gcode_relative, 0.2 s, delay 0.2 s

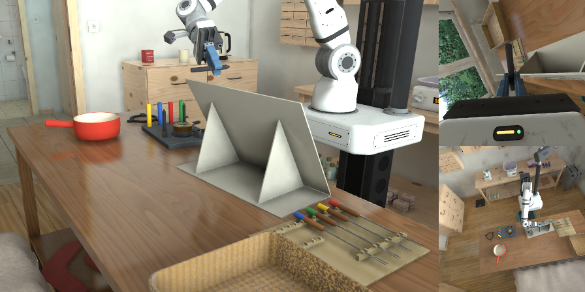R 544 25 313, 13 80 -59, -23 -55 -80, 11. Base. Camera 1126 914 449, -53 -79 -31, -83 55 1

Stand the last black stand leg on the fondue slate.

G91 G1 X-15.1 Y-46.1 Z-3.1 A8.5 B4.4 C-11.2 S0.0
